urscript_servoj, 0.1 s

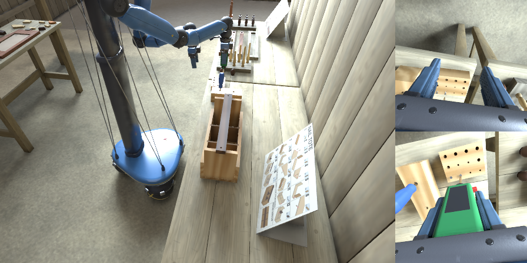R joints -45 46 50 0 -96 45, 512 217 211, 2 0 -100, 0 100 0, 46. L joints 5 -21 131 0 -103 -5, 324 238 159, 12 2 -99, 0 100 2, 65. Torso joints 756. Base. Camera 590 -1240 993, -12 71 -69, 99 16 -1
servoj([-0.7890, 0.8108, 0.8705, -0.0079, -1.6669, 0.7904]) # right
rq_move(130) # right
servoj([0.0869, -0.3607, 2.2798, -0.0058, -1.7981, -0.0863]) # left
rq_move(78) # left
set_torso([0.756])
set_base([0.000, 0.000, 0.0000])

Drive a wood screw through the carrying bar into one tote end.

servoj([-0.7915, 0.8074, 0.8310, -0.0176, -1.6184, 0.7928]) # right
rq_move(157) # right
servoj([0.0872, -0.3621, 2.2806, -0.0056, -1.7970, -0.0866]) # left
set_base([0.000, 0.000, -0.0001])
